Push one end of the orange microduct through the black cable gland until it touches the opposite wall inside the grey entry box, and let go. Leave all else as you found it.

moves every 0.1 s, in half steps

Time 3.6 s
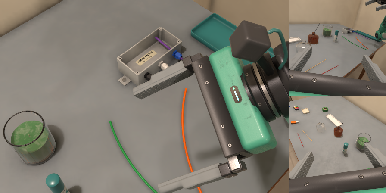C555 R498592295414549489477481595110e575643341 L445625194507507600600498493110e474647057

R502498499 L502498499
R502500499
R500504503499504498500
R496512508495510494500
R494520515492514491500
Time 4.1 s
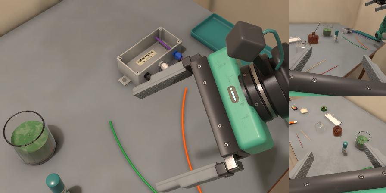C555 R498594296414551491479483596110e575643341 L445625194507507599600498493110e474647057

R490528523490522488500e521496501
R487538528487528484500e526490500
R488546533485534481500e527490502
R490554539484540480500e526490500
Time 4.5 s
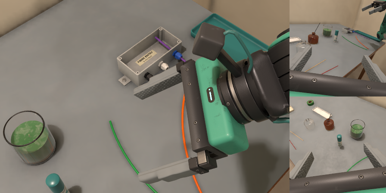C555 R495602302420560502498494600110e579642341 L445625194507507600600498493110e474647057

R494560543484544480500e527488499
R496566547484548480500e533484499
R502570550487552480500e530478499
R507572551489556480500e530478502
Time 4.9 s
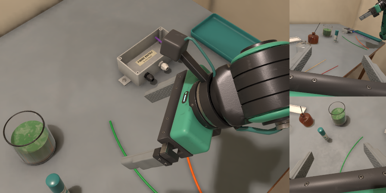C555 R494616312434572520533504594110e586639341 L445625194507507599600498493110e474647057

R513574551492560483500e526472500
R519572549496560485500e524468501
R525570547498560488500e521470501
R529568546502558490500e520470502
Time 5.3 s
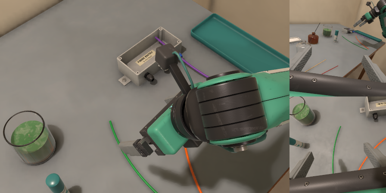C555 R497632323456580541571503571110e592634340 L445625194507507599600498493110e474647057

R532562543505556493500e514468502
R534556539509552495500e510468502
R535548534512548498500e508468504
R535544531513544500500e509470505
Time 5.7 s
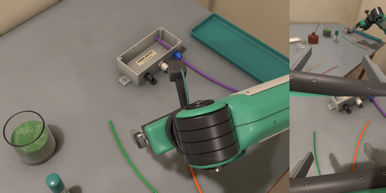C555 R504645332478578558592497538110e595628341 L445625194507507599600498493110e474647057

R533538525512538503500e505474503
R530532522514532504500e501478502
R528526519514528504500e500478503
R524520514514524504500e493482503
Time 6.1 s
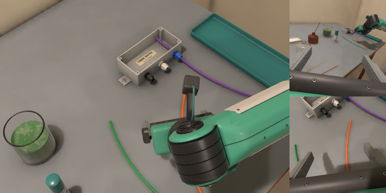C555 R511652337492571570599498513110e596624341 L445625194507507599600498493110e474647057

R520516509511520504500e497486505
R516510507508514504500e497488503
R514506504507508502500e498490501
R508502501504504502500
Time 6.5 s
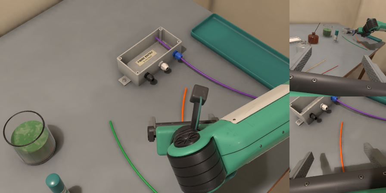C555 R514655339499567575600500502110e596622341 L445625194507507599600498493110e474647057

hold
hold
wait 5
R503500497500500500460
R503504497500502500460
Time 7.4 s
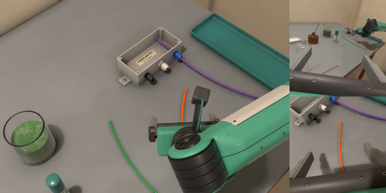C555 R514655339499566575600500501110e596622341 L445625194507507599600498493110e474647057

R503508497500502500460
R502510499500500500460
R504510499500500500462e500510497
R504510499
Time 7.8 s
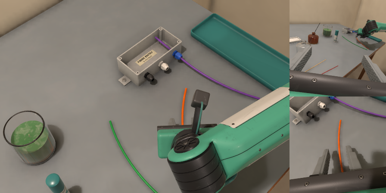C555 R515658339500566575600500500028e596622341 L445625194507507599600498493110e474647057

R502508499
R503510497
R503510497
R502510499
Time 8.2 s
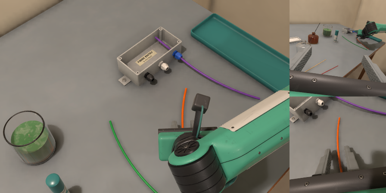C555 R515660338500566575600500500028e597623341 L445625194507507599600498493110e474647057

R500510500
R502510499
R504510499
R503510500
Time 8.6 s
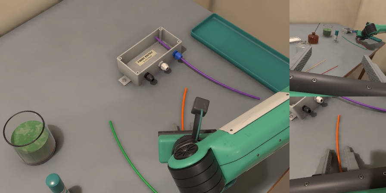C555 R515663339500566575600500500028e597623341 L445625194507507599600497493110e474647057

R502510499
R502498499
hold
hold
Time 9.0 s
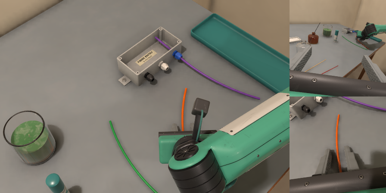C555 R515663339500566576600500500028e597623341 L445625194507507599600497493110e474647057

hold
hold
hold
R502498499500500500471
hold
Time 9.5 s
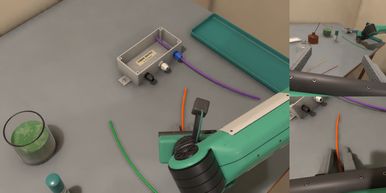C555 R515663339500566575600500500021e597623341 L445625194507507599600498493110e474647057

hold
hold
hold
hold
R499494506500492500500
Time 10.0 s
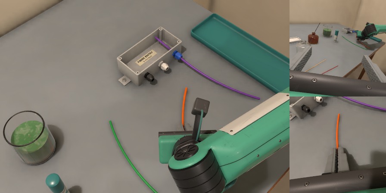C555 R515663339500566575600500500003e597623341 L445625194507507599600498493110e474647057

R498488514497484500500
R501480520493476501500
R503474526492470499500
R507472528492468499500e570560449
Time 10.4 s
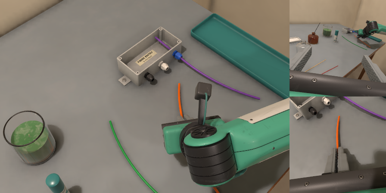C555 R515660343488569571599499517003e609632334 L445625194507507599600498493110e474647057

R510472525490468498500e561566448
R515474522490466498500e553558447
R519476518493466498500e544556447
R523480512496466498500e536558446
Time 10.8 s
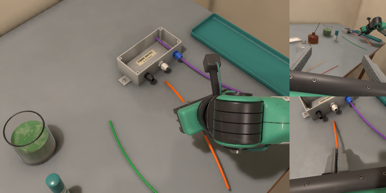C555 R518655348473575561591500541003e620644323 L445625194507507599600498493110e474647057

R523486510497466500500e534550447
R519492505503468503500e530550445
R516498500507468505500e525558439
R510504497511466507500e527554432
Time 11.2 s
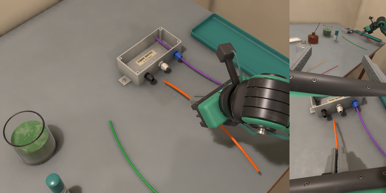C555 R522653349458574553579500562003e626656310 L445625194507507599600498493110e474647057

R508508494512466511500e533540430
R504514492513468516500e536532427
R498514491513472516500e529528433
R493510488510482512500
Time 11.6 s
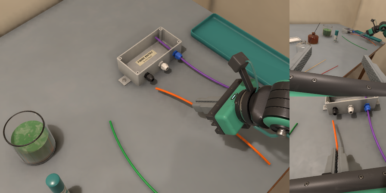C555 R523656348440565547562500579003e633664295 L445625194507507600600498493110e474647057

R490508488506492508500
R492504491
hold
hold
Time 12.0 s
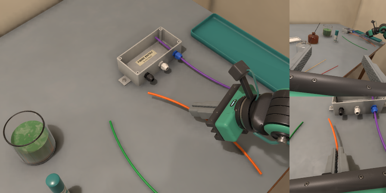C555 R521658346437562547559499581003e633666292 L445625194507507600600497493110e474647057

hold
R504500499500508500500
R505500503500518500500
R503502507500524500500
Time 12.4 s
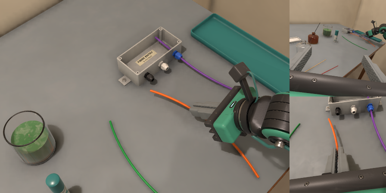C555 R522658347441562552566499575003e632667292 L445625194507507600600498493110e474647057

R503502510500526500500
R500502510500524500500
R499500508500518500500e482504519
R499498506500510500500
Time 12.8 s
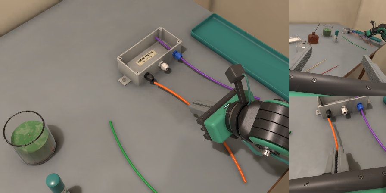C555 R521659349449562560577500564003e628670295 L445625194507507600600497493110e474647057

hold
hold
hold
R502500499e508488504
Re524462514
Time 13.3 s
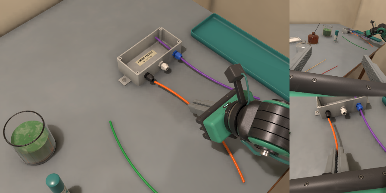C555 R521658349450562561577500564003e628669296 L445625194507507600600498493110e474647057

Re532444521
R503500497e533438522
Re530436522
Re523442520
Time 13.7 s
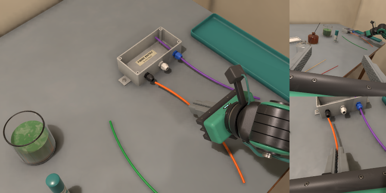C555 R521659349450561561577499564003e635656300 L445625194507507600600497493110e474647057

hold
hold
R498498504
R493500508500502500500e483516508
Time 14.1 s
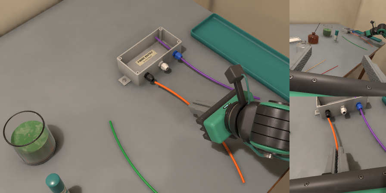C555 R521658349450561561577499564003e636652302 L445625194507507600600498493110e474647057

R488500507500506500500e470526514
R481498505500510500500e462526523
R475498507500514500500
R469498512500514500500
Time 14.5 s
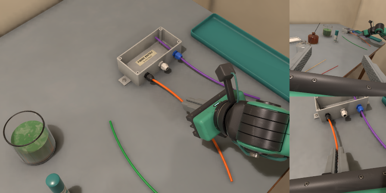C555 R517659351454561564581500558003e629657307 L445625194507507600600498493110e474647057

R465498523501506502500
R464500534504496505500
R463500540505492506500e483492521
R463500537507490505500
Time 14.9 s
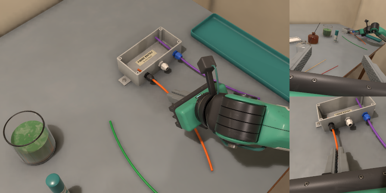C555 R509659358453559565581500558003e623656314 L445625194507507599600498493110e474647057

R468498533505490503500
R476498527504492505500
R487498513
R497498503
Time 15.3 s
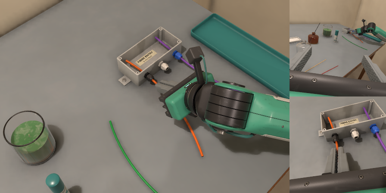C555 R504659364448556564578501563003e620655316 L445625194507507599600498493110e474647057

hold
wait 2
R500498500
R498498501
R495498504
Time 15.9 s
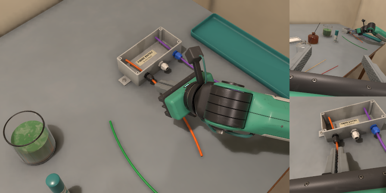C555 R503659364448556564578501562003e620655317 L445625194507507600600498493110e474647057

R495498507
R493498508
R493498508
R502498499
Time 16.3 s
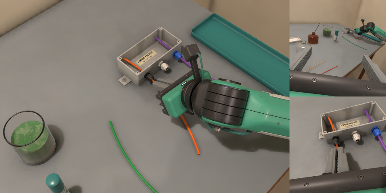C555 R502659365448556564578501562003e619655318 L445625194507507600600498493110e474647057

hold
hold
hold
hold
hold
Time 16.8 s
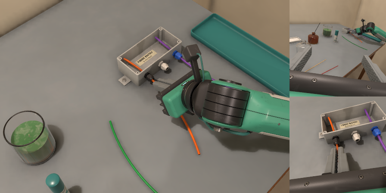C555 R502659365448556564578501562003e619655318 L445625194507507600600498493110e474647057

R500498500500500500513
hold
R502498499500500500510
R503490497
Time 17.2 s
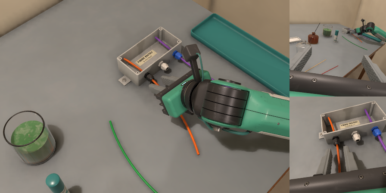C555 R502659365448556564578501562025e619655318 L445625194507507599600497493110e474647057

R505480496500500500515
R510462490
R518446481500500500514
R527434470e506492501
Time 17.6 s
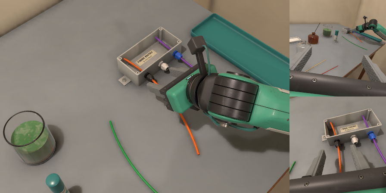C555 R505650362448556564578501563055e619654318 L445625194507507599600498493110e474647057

R535430464501500502505e507492497
R534438465e506494498
R529452472
R517470483
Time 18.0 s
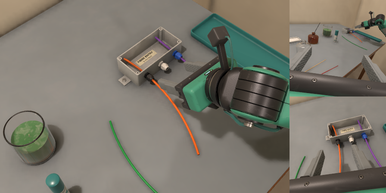C555 R511639356448556564578501563060e621653317 L445625194507507600600498493110e474647057

R508486494
hold
hold
hold
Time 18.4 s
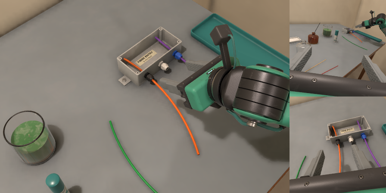C555 R512638355448556564578501563060e620653317 L445625194507507599600498493110e474647057

hold
hold
hold
hold
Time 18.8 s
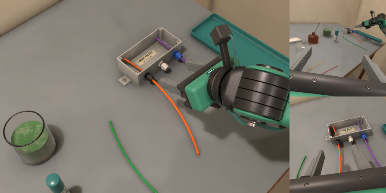C555 R512638355448556564578501563060e620653317 L445625194507507599600498493110e474647057

done
